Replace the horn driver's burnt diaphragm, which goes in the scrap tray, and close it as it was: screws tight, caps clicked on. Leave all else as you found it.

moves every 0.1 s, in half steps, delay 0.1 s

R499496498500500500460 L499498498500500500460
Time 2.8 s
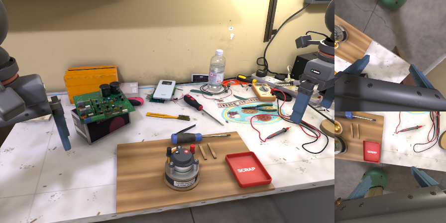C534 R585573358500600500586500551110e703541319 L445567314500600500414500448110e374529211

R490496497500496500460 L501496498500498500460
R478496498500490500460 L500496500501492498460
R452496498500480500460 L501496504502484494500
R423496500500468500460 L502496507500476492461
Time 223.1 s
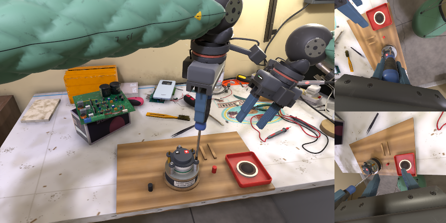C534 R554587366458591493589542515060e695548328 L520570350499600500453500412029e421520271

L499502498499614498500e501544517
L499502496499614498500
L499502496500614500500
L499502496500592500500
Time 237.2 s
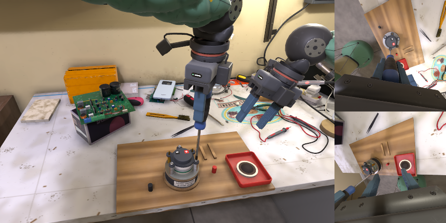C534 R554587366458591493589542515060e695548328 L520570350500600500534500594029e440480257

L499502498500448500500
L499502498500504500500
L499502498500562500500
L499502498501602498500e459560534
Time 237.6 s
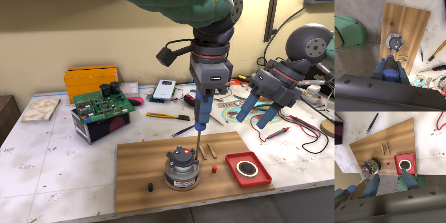C534 R554587366458591493589542515060e695547328 L520570350500600500494500600029e445475256

L499502498501618498500
L499502498501620498500
L499502498501618498500
L499502498501618498500
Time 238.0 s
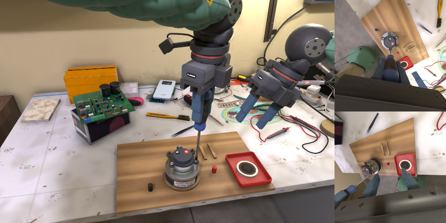C534 R554587366458591493589542515060e695547328 L520570350499600500569500572029e435486260

L499502498501622498500e472570531
L501502498501620498500
L501502496501616498500
L499502498501614498500
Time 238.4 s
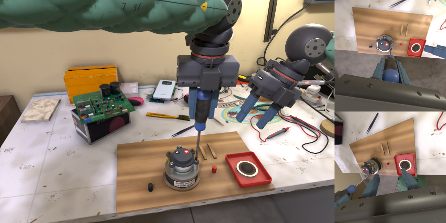C534 R554587366458591493589542515060e695548328 L520570350499600500600501492029e428498264

L499502498499614498500e486560527
L499502498499614498500
L501502496500614500500
L499502496500612500500
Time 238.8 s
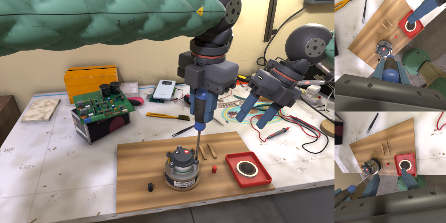C534 R554587366458591493589542515060e695547328 L520570350500600500559500419029e424509268

L499502498498616499500e496554522
L499502498498614499500
L499502498500614500500
L499502496500612500500e498550520
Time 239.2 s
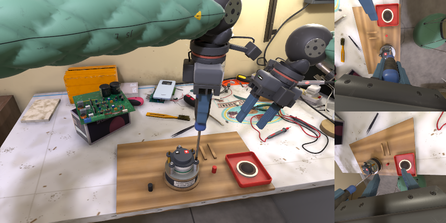C534 R554587366458591493589542515060e695548328 L520570350500600500478500402029e422518271

L499502498498612499500
L499502498498612499500e504544520
L499502498500614500500
L499502496500614500500
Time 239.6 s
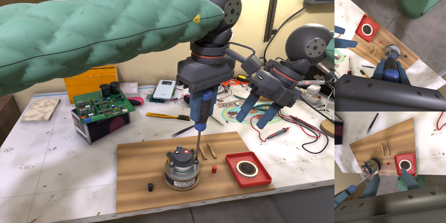C534 R554587366458591493589542515060e695548328 L520570350500600500413500452029e420526273

L499502496500586500500
L499502498500538500500
hold
hold
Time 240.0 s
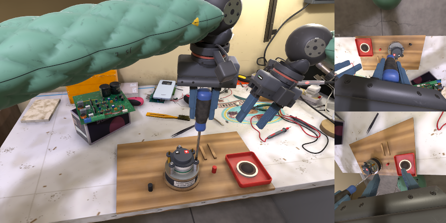C534 R554587366458591493589542515060e695548328 L520570350500600500400500508029e420531275

L499494498
L499486498500494500500e509494505
L499486498500454500500e508484500
L499490496500410500500e509478498
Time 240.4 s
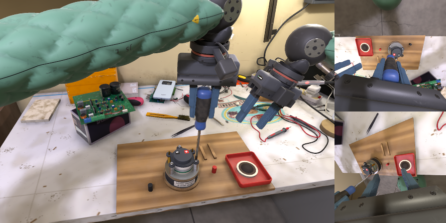C534 R554587366458591493589542515060e696548328 L520569350500600500400500502029e420530275

L499494496501392498500e509476498
L499496498501390498500
L499498498500388500500
L499498498500386500500e513470498
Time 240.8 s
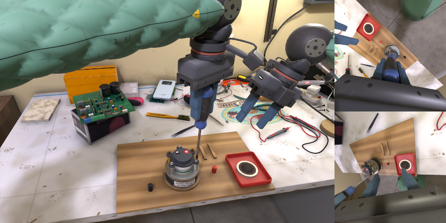C534 R554587366458591493589542515060e696547328 L520569350500600500430500429029e420524272

L501494498502388501500
L499496498500390500500
L499496496500388500500e516466494
L499496498500390500500
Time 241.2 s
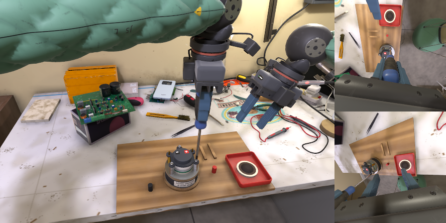C534 R554587366458591493589542515060e696547328 L520569350500600499506499400029e422516270

L501496496502386501500
L499496498502386501500e521462494
L499496498500390500500
L499496498501388498500
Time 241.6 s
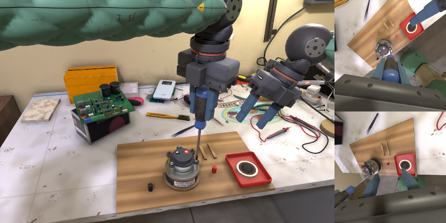C534 R554587366458591493589542515060e696548328 L520569350500600500579500439029e425506267

L499496496502386501500e528458492
L499496496500386500500
L499496498500382500500e536452492
L499496498500382500500
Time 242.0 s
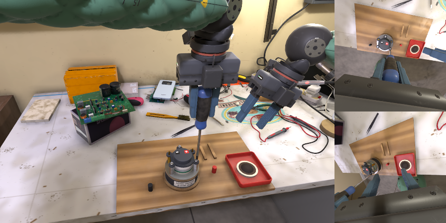C534 R554587366458591493589542515060e695548328 L520569350500600500598500522029e429495263

L499496498500384500500
L499498498500382500500
L499498498500384500500e555450489
L499502496500382500500
